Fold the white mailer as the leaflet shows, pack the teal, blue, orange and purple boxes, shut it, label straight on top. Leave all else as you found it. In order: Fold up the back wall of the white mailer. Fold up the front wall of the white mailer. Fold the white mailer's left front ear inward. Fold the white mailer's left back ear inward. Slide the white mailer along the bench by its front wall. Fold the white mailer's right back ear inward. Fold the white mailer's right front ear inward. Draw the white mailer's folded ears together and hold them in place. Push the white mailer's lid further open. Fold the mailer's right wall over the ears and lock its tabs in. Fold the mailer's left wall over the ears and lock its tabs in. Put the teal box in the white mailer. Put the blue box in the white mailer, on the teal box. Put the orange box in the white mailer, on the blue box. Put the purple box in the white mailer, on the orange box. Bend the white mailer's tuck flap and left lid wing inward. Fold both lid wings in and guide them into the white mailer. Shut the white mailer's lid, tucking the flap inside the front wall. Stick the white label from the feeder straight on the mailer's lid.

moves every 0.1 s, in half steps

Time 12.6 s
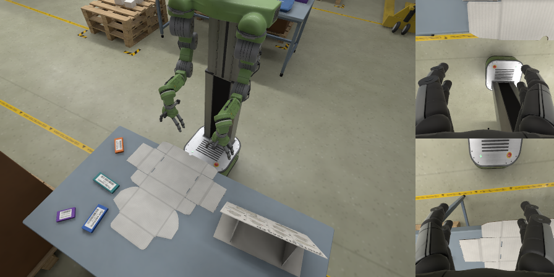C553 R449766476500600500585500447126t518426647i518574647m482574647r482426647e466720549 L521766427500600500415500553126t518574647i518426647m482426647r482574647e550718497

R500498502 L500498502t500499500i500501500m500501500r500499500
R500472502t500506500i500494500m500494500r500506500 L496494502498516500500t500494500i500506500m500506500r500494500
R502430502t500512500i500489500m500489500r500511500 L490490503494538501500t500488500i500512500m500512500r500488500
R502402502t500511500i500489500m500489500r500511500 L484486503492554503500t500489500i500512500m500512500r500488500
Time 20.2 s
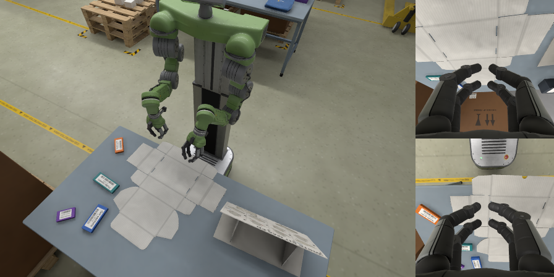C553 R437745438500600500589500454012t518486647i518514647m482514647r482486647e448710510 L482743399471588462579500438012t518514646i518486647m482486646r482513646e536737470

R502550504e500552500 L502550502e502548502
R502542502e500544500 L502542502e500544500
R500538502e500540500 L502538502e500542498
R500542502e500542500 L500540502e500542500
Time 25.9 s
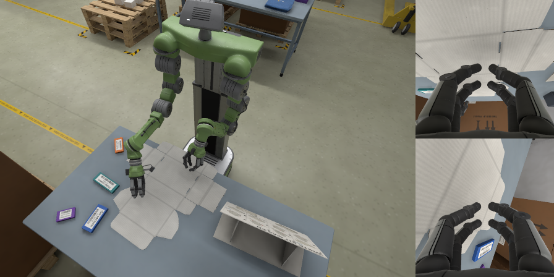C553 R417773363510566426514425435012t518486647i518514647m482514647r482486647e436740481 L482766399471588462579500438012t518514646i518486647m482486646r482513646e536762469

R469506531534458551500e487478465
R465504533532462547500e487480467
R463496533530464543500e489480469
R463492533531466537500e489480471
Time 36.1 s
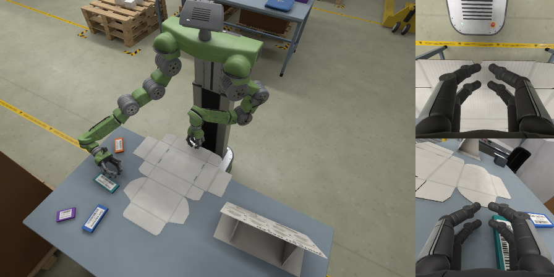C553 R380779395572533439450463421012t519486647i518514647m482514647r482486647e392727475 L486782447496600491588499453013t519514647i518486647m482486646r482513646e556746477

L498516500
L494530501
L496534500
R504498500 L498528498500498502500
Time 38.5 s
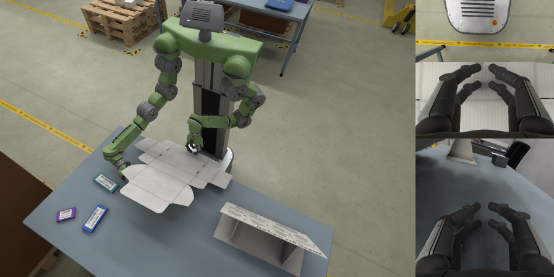C553 R414783377569532436441474423012t519486647i518514647m482514647r482486647e416740475 L484795445495599491589500454012t519514647i518486647m482486646r482515647e556754477

hold
hold
R500498500
Re507536509
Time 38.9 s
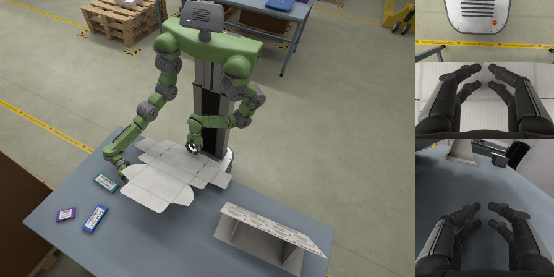C553 R414783377569532436441474423012t519486647i518514647m482514647r482486647e416740475 L484795445495599491589500454012t519514647i518486647m482486646r482515647e556754477

Re509536509
Re509536511 Lr500499500
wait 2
L502488504
L503474506
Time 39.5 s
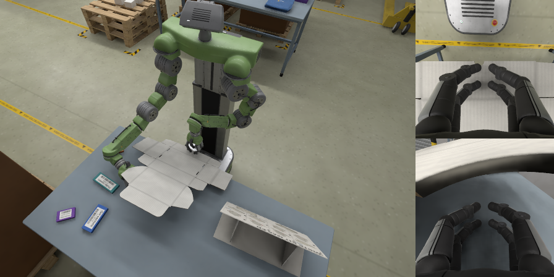C553 R414783377569532436441474423012t519486647i518514647m482514647r482486647e416740475 L484793446495599491589500454012t519514647i518486647m482486646r482514647e556753477

L503468506
L502470504
L500470498498500502500
L497466486494502501500
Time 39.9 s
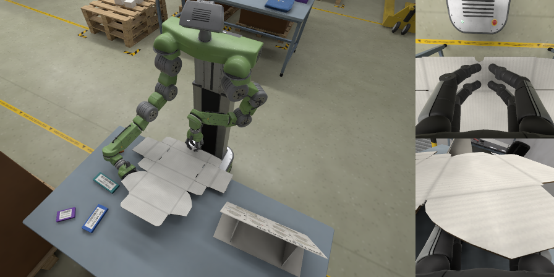C553 R414783377570532436441474423012t519486647i518514647m482514647r482486647e416740475 L484787445494599490589500454012t519514647i518486647m482486646r482514647e556750477

L493462465490500505500
L487460447485500507500
L480466430483500509500
L475476419481500510500
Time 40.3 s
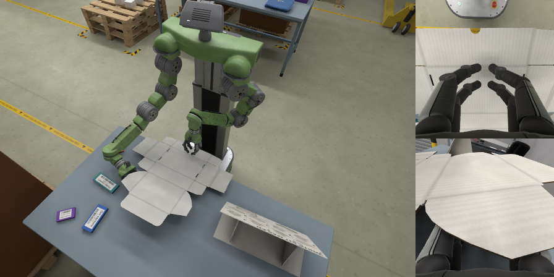C553 R414783377569532436441474423012t519486647i518514647m482514647r482486647e416740475 L480779432489597480589500454012t519514647i518486647m482486646r482514647e550751476

L473492419483500509500
L474506427485500507500
L483516448488500505500
Re498498498 L489522469492500503500e487528493
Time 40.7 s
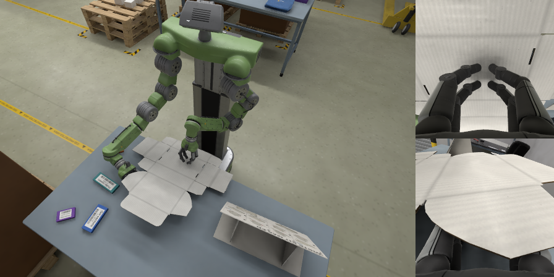C553 R414783377569532436441474423012t519486647i518514647m482514647r482486647e416740475 L475781418485594471589500454012t519514647i518486647m482486646r482514647e542756474

L493526485
L498524496
L502516502
Ri500501500 Lt499500500
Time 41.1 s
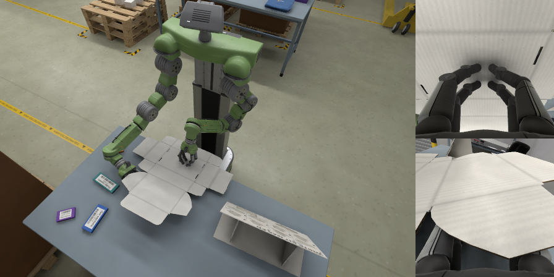C553 R414783377570532436441474423012t519486647i518514647m482514647r482486647e416739475 L474783417484594470589500454012t519514647i518486646m482486646r482514647e542759473

Rt499500500
hold
R502498500
Ri500500499 L502516500
L502522500
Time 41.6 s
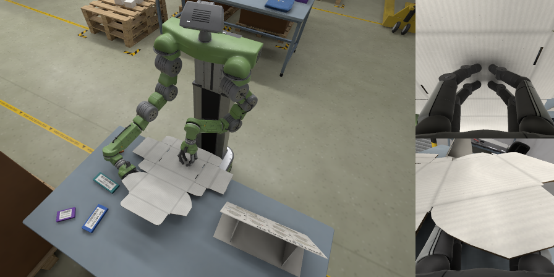C553 R414783377570532436441474423013t518486647i518515647m482514647r482486647e416739475 L474784417484594470589500454012t518514646i518486646m482486646r482514647e542759473

Ri500499500 L502524500
L502524502t500501501
L502524502
L502526502
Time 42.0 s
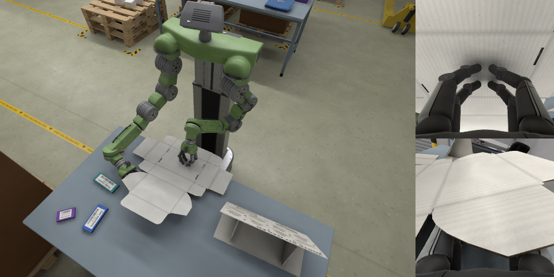C553 R414783377570532436441473424012t518486647i518514647m482514647r482486647e416739475 L474784417484594470589500454012t518514646i518486646m482486646r482514647e542759473

Rt501500500
Li500499502
hold
Lt500499500i500502500m500504499r500496498
R500496500500500502500 Lt500495498i500507497m500509496r500491496
R503484506493492509500 Lt500491497i500512495m500514494r500486494
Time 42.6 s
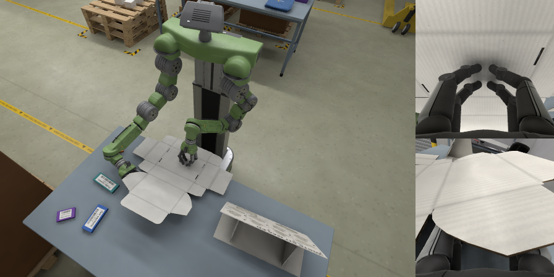C553 R414783377569531435441473424012t519486647i518514647m482514647r482486647e416740475 L474784417485594470589500454011t518514645i518487645m482489645r482510645e542759473

R507472513486484519500 Lt501489496i500515494m500514494r500486494
R511468517482478522500 L500524504t501488496i500515493m500515493r500485493
R510468519480478520500t499500500 Lt501490497i500510495
R508472521480478518500 Lt501493499i500506498m500511495r500489495
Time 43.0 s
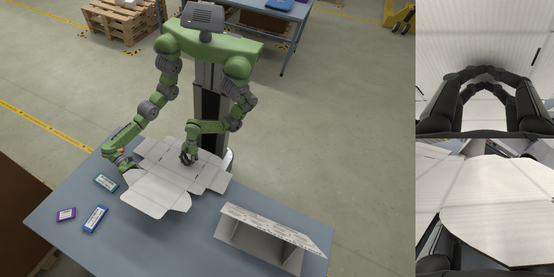C553 R416777380573534440455457422012t519486647i518514647m482514647r482486647e417739476 L475785416486594470589499454000t518509642i518497641m482494643r482505643e542760473

R505482512489486513500 L493524505i500505498m500510495r500490495
R502494504 Lt501494499i500504498m500509496r500491496
Ri500501500 Lt501506505i500489505m500492503r500509503
R500500500500500500500
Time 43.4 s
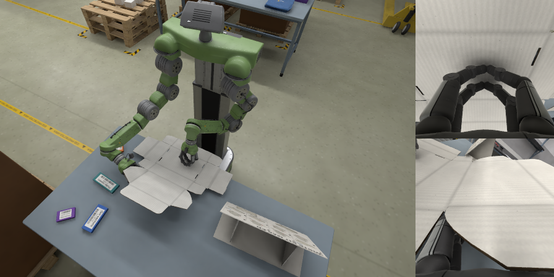C553 R417774382575535444465448422012t518486647i518514647m482514647r482486647e417738476 L475785416486594469588498453000t518509643i518496642m482494644r482506644e542760473

Lt501507506
Lt501507506i500490504
Rt501500500 Lt501508506i500490504
L498528502i500490503
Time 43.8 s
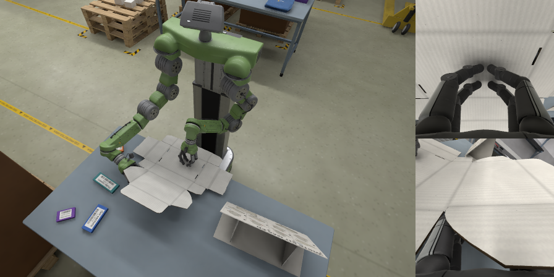C553 R417775382575534444465448422013t518486647i518515647m482514647r482486647e417739476 L475784417485594470589499453005t518511645i518490645m482487646r482514646e541759473

Rt501500500 Lt501508504i500491503
Ri500499500 Lt501509504i500491503
R500492500498496504500 L498528502t501510504i500491503
R502486504493490509500 Li500490503
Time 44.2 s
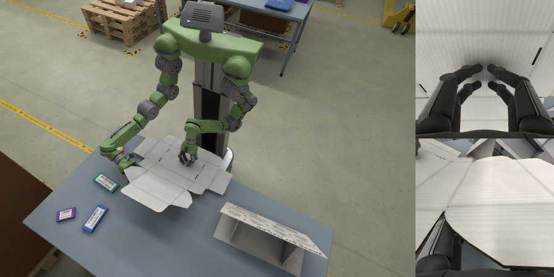C553 R417774382575534444467447422012t519486647i518514647m482514647r482486647e417738476 L475784417485594470589499454008t518512646i518488645m482487646r482514646e541759473

R505480512489482515500 L500526502t500510504
R511476517482476517500 Lt500510505i500490504
R512476519480474516500 Lt500511505i500490504
R516478522480474516500t499499500 Li500490504
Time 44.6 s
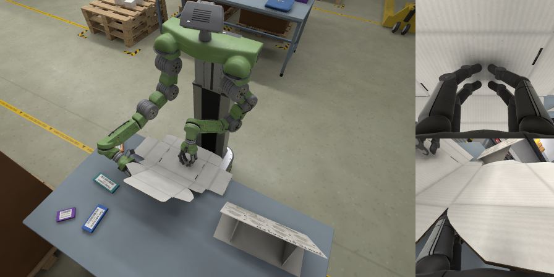C553 R419769386579537452486434426012t519486647i518514647m482514647r482486647e417737476 L474784417485594470589499454010t518512646i518487646m482487646r482514646e541759473

R516478522481474514500 Lt501511504
R518482524481474514500 Lt501511504
R518486526478474516500 L502526500i500490503
R519490530476476516500 Lt501512503
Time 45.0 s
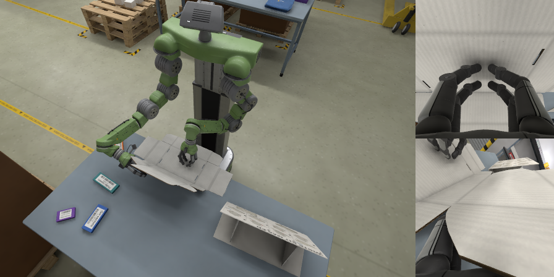C553 R422766391583539460505424435013t518485647i518514647m482514647r482486647e418736476 L474785417485594470589499454011t518513647i518486646m482487646r482514646e542760473

R521496534476478516500t501501500
R523504534476480516500
R523512532474480516500 L502526500i500490504
R523520532474482518500 Lt500512504
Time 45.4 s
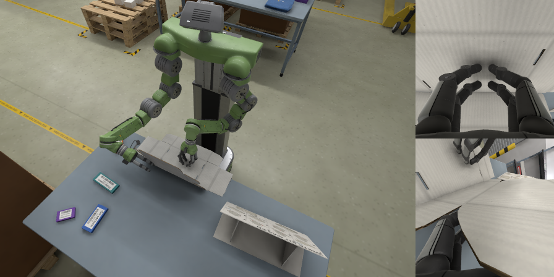C553 R427766399584543466526414456010t518488646i518514647m482514647r482486647e422739481 L474785417485594470589500454011t519514646i518487646m482487646r482514646e542760473

R521524532474482518500t501498501
R519526530474482518500t501497501 L504526500i500489504
R520520526474484518500
R520516528476486520500t500497501 Lt501511504
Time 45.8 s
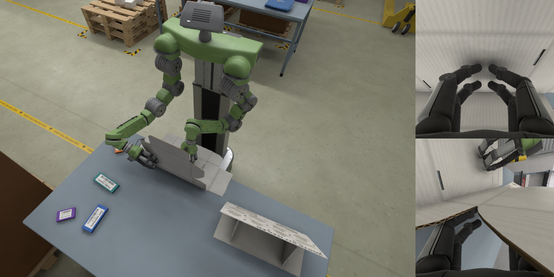C553 R431771405581548467543412478011t519487646i518514647m482514647r482486647e427743487 L474785417484594470589500454011t518514646i518487646m482487646r482514646e542760473

R521514532480488520500t500497501
R523514534484492521500t500496501
R523514534484492521500 Li500488504
R521516532482492518500 Lt500510504
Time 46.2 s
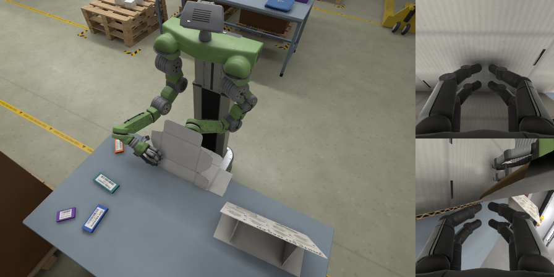C553 R435773412576555465556418492010t518488646i518514647m482514647r482486647e434748495 L474785417484594470589500454011t518514646i518487646m482487646r482514646e542760473

R518516528482490517500t501495502 L504528500i500488504
R516518522483490515500 Li500488505
R513518517485490513500t502494502
R511516513487490509500t502490502i500503500m500503500r500497500
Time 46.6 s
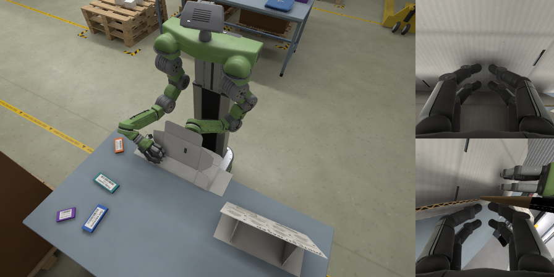C553 R438775417571559461567427510010t516488646i518514647m482514647r482486647e438751502 L474785417484594470589500454011t518514646i518487646m482487646r482514646e542760473

R509516509493492505500t503489502 Lt501510504i500487505
R507516507498496504500t503488502
Rt503488503m500501500r500499500
Rt504487504
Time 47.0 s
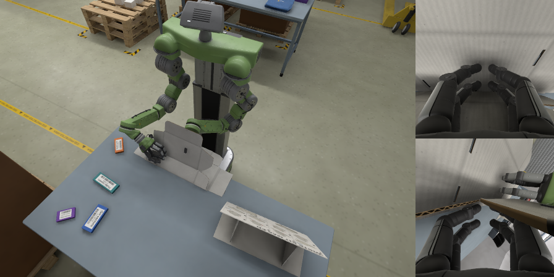C553 R439775417570560460569430517014t516486644i518516647m482517647r482483647e439752503 L474785417484594470589500454011t518513646i518487646m482487646r482514646e542760473

Rt504487504 Lt501510504
Lt501509504i500486505
Rt505486504
hold
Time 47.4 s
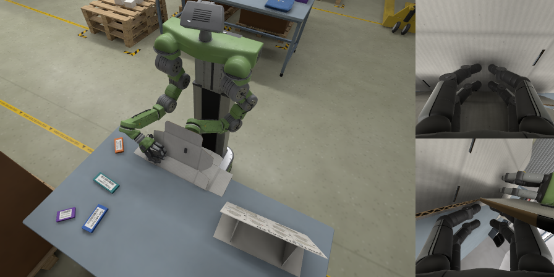C553 R439775417570560460569430517015t517486645i518517647m482517647r482483647e439752503 L474785417484594470589500454011t518513646i518486646m482487646r482514646e542760473

Rt506485505
R501518506
Rt506484505
Rt506484504
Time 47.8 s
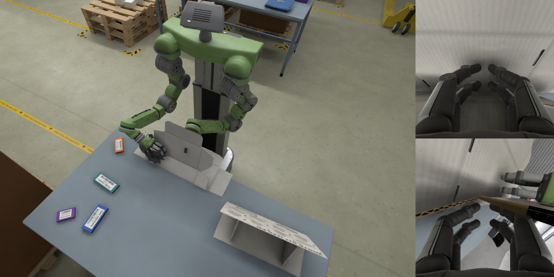C553 R439774417570560460569430517016t518485646i518517647m482517647r482483647e439752503 L474785417484594470589500453011t518513647i518486647m482487646r482514646e542760473

hold
Rt506484504 Lt501510503
Rt506483504
hold
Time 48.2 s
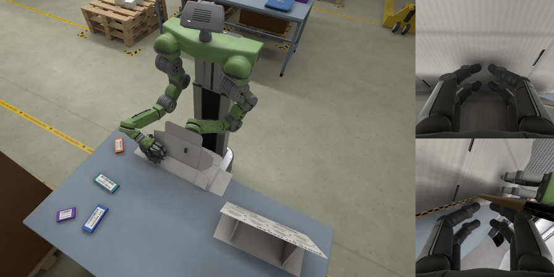C553 R439774417570559460569430517016t519485646i518517647m482517647r482483647e439752503 L474785417484594470588500453011t518513646i518486646m482487646r482514646e542760473

Li500486505
Rt505483504
hold
Lt501509503
Li500485505
Rt504483503
R501522506506500499500
R501520506508502497500
R498518504510504495500
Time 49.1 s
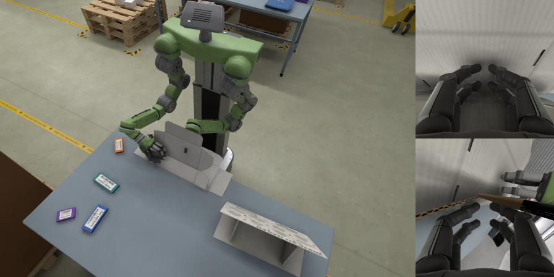C553 R439774417570559460569429516017t519484646i518517647m482517647r482483647e439752503 L474785417484594470588501453011t518513646i518486646m482487646r482514646e542760473

R494514499517506491500t504483504
R491510493523508488500
R487506485528512484500 Li500484505
R482502476528514480500
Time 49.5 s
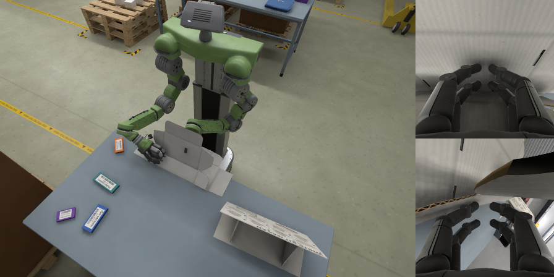C553 R438774415573558464563422502019t521482646i518517647m482517647r482483647e437749499 L474785417484594470588501453011t518513646i518486646m482487646r482514646e542760474

R477498466526512476500t502486503
R475498460526512474500t501491502
R476498458526512474500t500496501
R477500460524514476500t499501500
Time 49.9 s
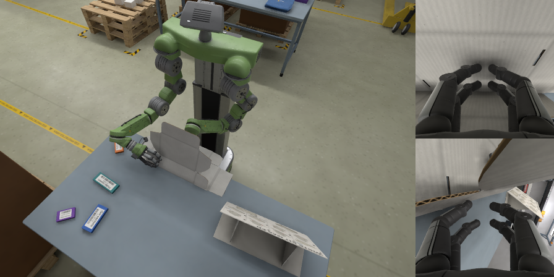C553 R433773408580550468547414482030t522470649i518517647m482517647r482483647e429745489 L474785417484594470588500453011t518513646i518487646m482487646r482514646e542760474

R479506466524516478500t499505499
R482510474526518480500t499507499 Lt501508503i500483505
R486512477528520482500t499508499
R488514479528520482500t497505499
